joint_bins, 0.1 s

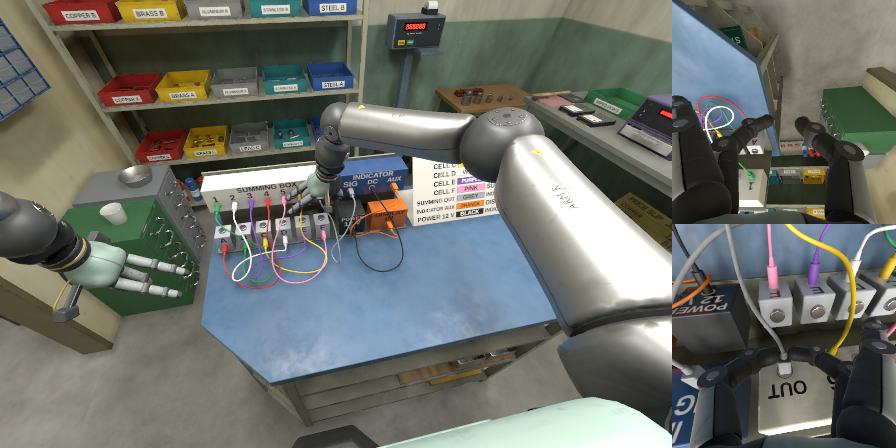R joints 95 16 -106 65 -61 0 50, 725 -78 985, 33 12 -94, -4 99 11, 8, tips 0 -14 130, 23 90 139, 0 11 131, -23 90 139. L joints 112 69 -110 120 -77 -1 41, 490 342 1036, 21 -4 -98, 17 98 -1, 24, tips 0 22 144, 23 -101 131, 0 -20 147, -23 -102 129. Torso joints 790. Base. Camera 133 -13 1517, 68 -13 -72, -19 -98 0

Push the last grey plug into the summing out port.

128 128 128 127 130 128 126 0 128 128 128 128 126 129 128 128 128 128 130 127 128 128 128 128 128 128 128 50 128 128 128 128 128 128 128 128 128 128 128 128 128 128 128 128
